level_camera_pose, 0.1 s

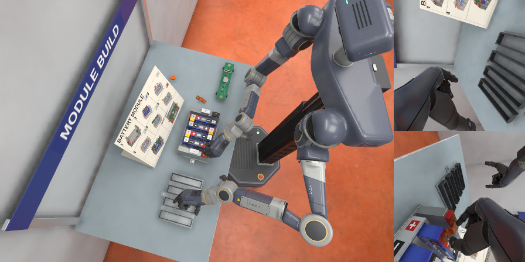R 105 1118 301, -63 76 17, -26 0 -97, 15, tips 15 24 125, 15 65 125, 6 44 75, -10 41 66, -22 39 59. L 8 1072 32, -27 80 -53, 89 0 -45, 62, tips 15 5 124, 15 -101 125, 6 -44 74, -10 -40 66, -22 -39 60. Base. Camera 1244, 5 94 33, 100 -5 0
R526779325437576517474500403015t500500500i500500500m500500500r500500500l500500500 L502768258473580447589500455062t500500500i500500500m500500500r500500500l500500500 B500500500

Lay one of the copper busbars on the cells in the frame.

R526776326437576516474499403013t503503500i500501501m500499499r500500499l500501500 L502768258473580447589500455045t500488500i500513500
